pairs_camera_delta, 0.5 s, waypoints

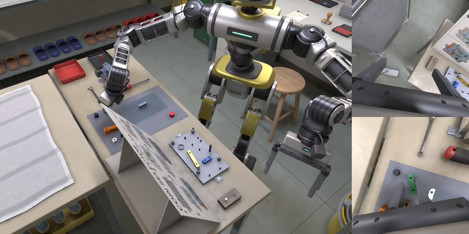R -283 -43 1083, -37 50 79, 43 -66 62, 26. L 301 170 697, -27 89 37, -83 -41 39, 110. Base. Camera 803, 0 -69 -73

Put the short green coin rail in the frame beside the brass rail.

R: position x=+1 y=+19 z=+22 rotation rx=+0.1 ry=-0.3 rz=+0.3 | base forward=+0 left=+0 turn_left=+0.0
